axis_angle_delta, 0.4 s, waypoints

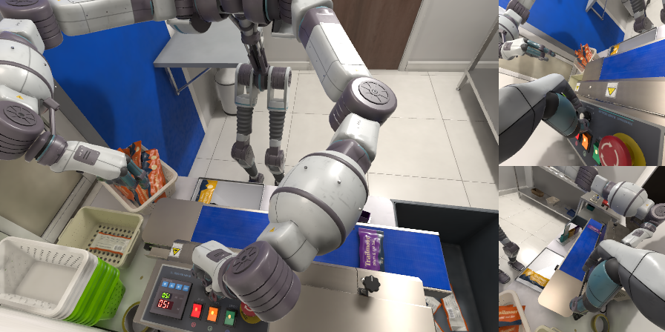R 746 -69 396, -11 -13 -98, -16 98 -11, 48, tips 21 11 154, 21 105 155, 9 54 93. L 898 212 304, 36 -23 -90, 52 85 -1, 5, tips 22 -40 153, 24 -75 155, 9 -56 79. Base. Camera 985 414 916, -55 -29 -79, -32 94 -12

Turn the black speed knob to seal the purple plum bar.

right position: -0.1 0.0 0.0; gripper: 4.9; thumb: 0.0 0.0 0.0; index: 0.0 0.0 0.0; middle: 0.0 0.0 0.0
left position: -0.1 0.1 0.1; rotation: 0.72 0.00 0.70 0.5; gripper: 0.0; thumb: 0.3 -1.9 -0.6; index: 0.4 2.0 -0.7; middle: 0.0 0.0 0.0
base: 0.0 0.0 0.0
